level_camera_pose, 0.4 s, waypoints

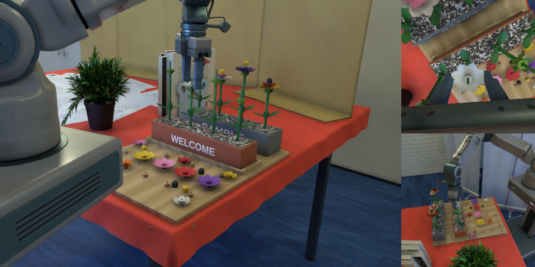R -14 242 1052, 0 100 0, 48 0 -88, 53. Base. Camera 442, 1 34 94, 100 -4 0
R497561513500600500548500412053 B500500500

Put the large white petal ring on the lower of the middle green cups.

R497561513499600500548500412068 B501500500
